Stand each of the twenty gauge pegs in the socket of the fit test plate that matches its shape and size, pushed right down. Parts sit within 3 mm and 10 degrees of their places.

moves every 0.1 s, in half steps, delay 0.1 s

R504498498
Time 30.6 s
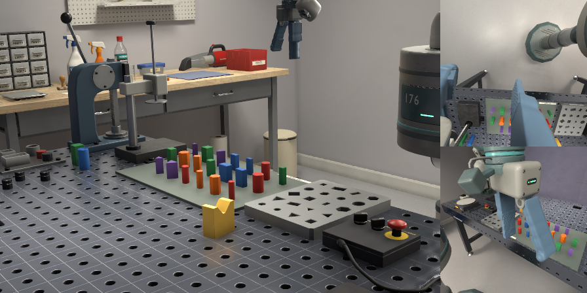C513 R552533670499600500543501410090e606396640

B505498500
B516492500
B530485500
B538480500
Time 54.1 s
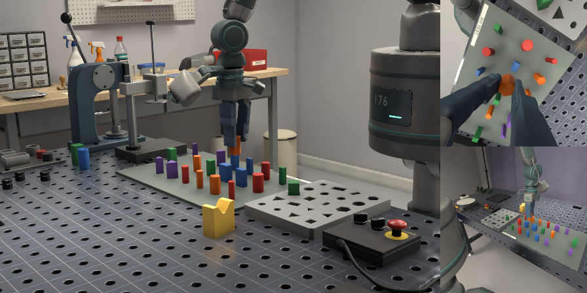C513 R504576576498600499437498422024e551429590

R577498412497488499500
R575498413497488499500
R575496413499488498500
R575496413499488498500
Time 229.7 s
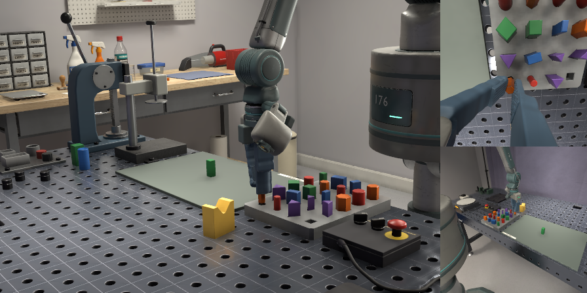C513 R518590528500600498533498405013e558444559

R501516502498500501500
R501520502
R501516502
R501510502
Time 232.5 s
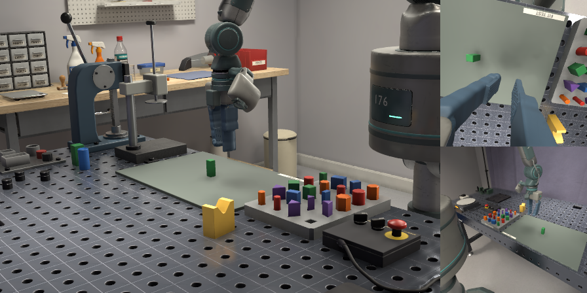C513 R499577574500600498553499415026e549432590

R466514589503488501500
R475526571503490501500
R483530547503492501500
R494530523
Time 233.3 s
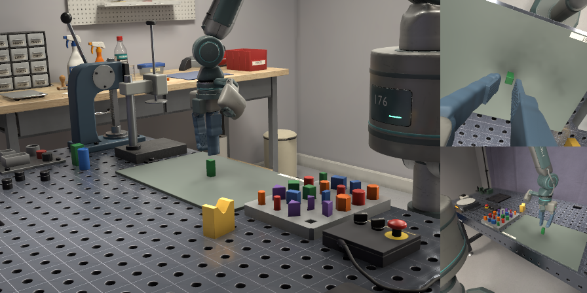C513 R490585596500600500562500421026e542441603

hold
hold
R504498496
hold
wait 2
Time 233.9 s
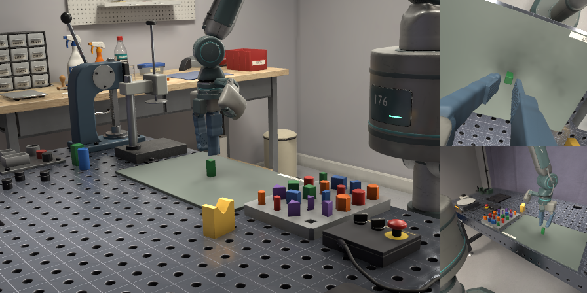C513 R491585595499600500562500421026e542440603

R503506501
R503518501
R502532499
R502536499
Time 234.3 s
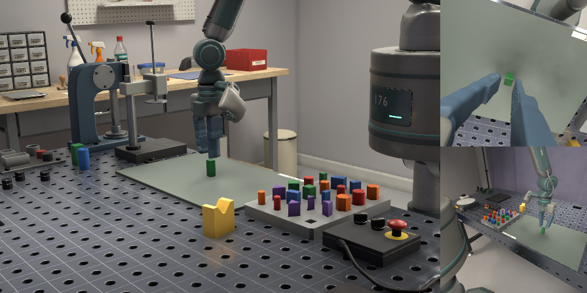C513 R491588595499600500562500421026e542442603

R504530498
R504522500
R501510502
R499504503
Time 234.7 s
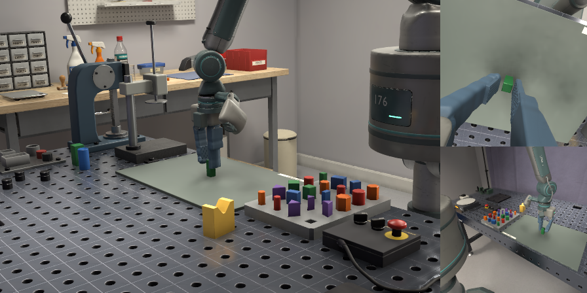C513 R491594595499600500562500421026e540447602

hold
hold
R502496499500500500474
hold
hold
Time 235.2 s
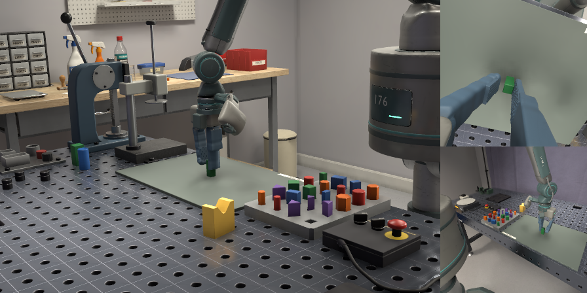C513 R490594596500600500562500421026e539448603

hold
hold
hold
R503494501
R503482501
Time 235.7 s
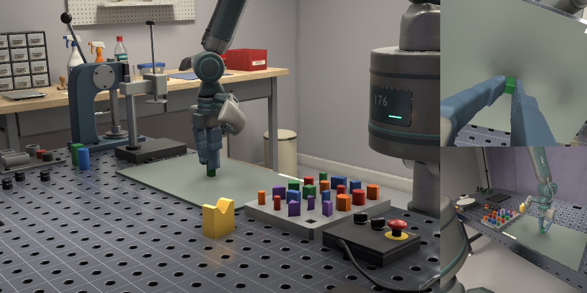C513 R490594596500600500562500421015e539448603

R502466499
R504448498
R506438495500498500500
R514432479500486500500
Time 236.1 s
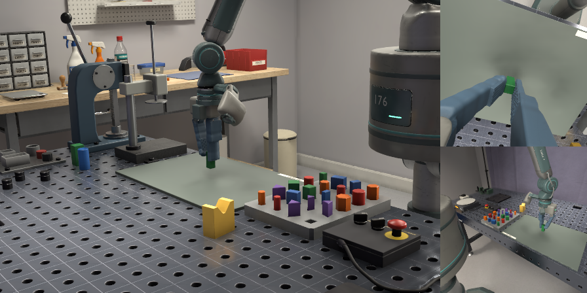C513 R490587596499600500562500421015e541443603

R524436459500474500500
R535454436500464500500
R544474422501462497500
R548488418501460497500
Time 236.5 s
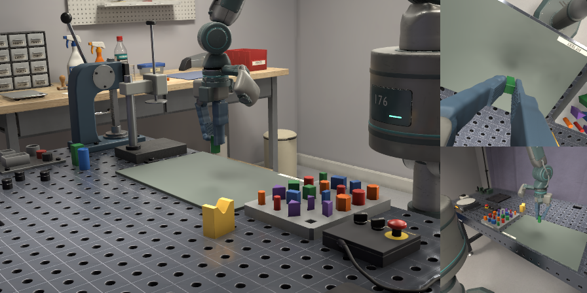C513 R495576586499600499576501434015e547433599

R547494416499460498500
R548498418497460499500
R546498417497462499500
R546498419499460498500
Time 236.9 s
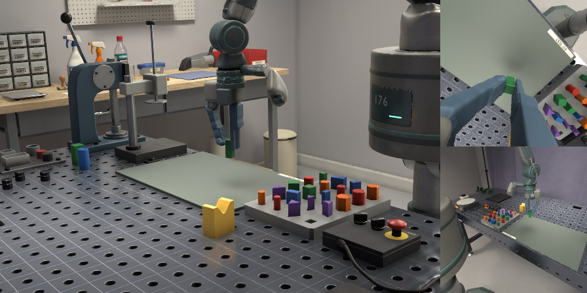C513 R504576569500600500591500458015e551430588

R546496419500460500500
R548498418500460500500
R548498418499462498500
R546498419499460498500
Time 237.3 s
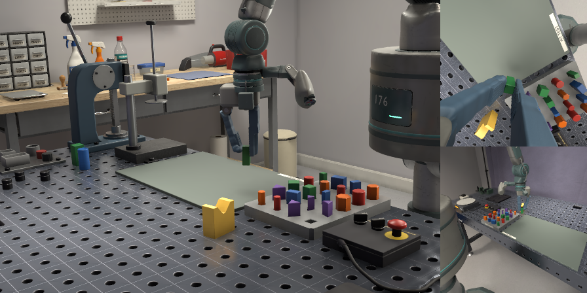C513 R514576552500600500599500485015e556430577

R546498419499460498500
R546498419499460498500
R546498419499462498500
R544496418497460499500
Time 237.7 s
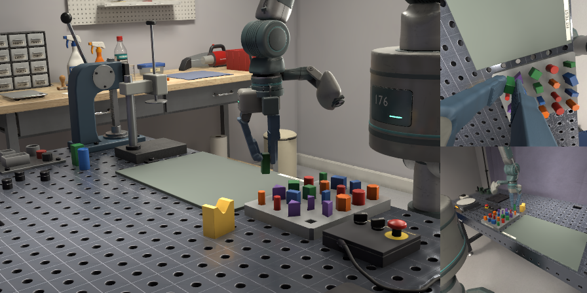C513 R523576535501600501599499514015e562430566

R545496419499460498500
R545498419499460498500
R545500419500460500500
R546508421500460500500
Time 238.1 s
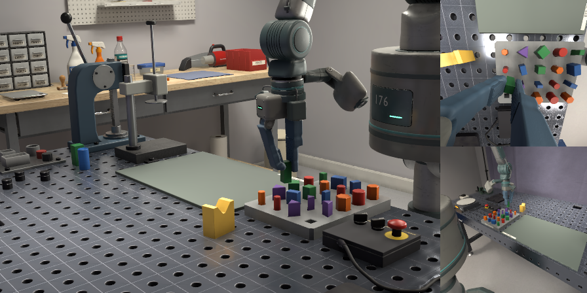C513 R532576518502600501591498541015e569432556

R544518427499462498500
R532536444497472499500
R521550465497482499500
R511546486
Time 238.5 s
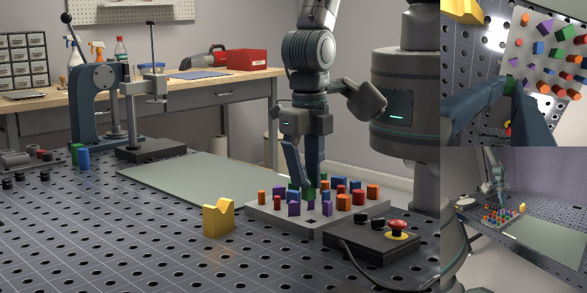C513 R540581505502600502579498561015e574438546

R504532498
R501514502
hold
hold
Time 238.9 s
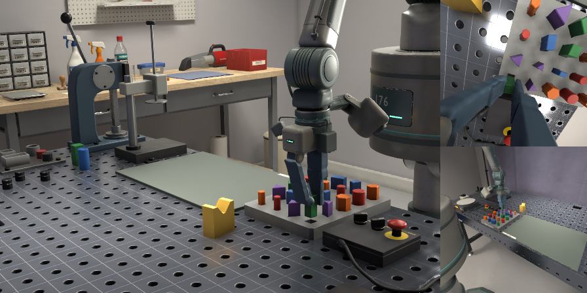C513 R540588503502600501578498563015e573444543

hold
hold
R500498504
R499498507
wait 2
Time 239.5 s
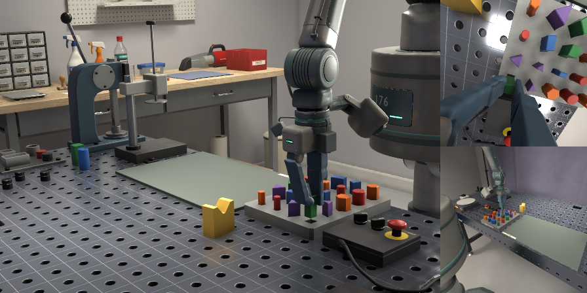C513 R540588504502600501578498563015e573444543

hold
R501502502
R502510504
R502514504
R501512502
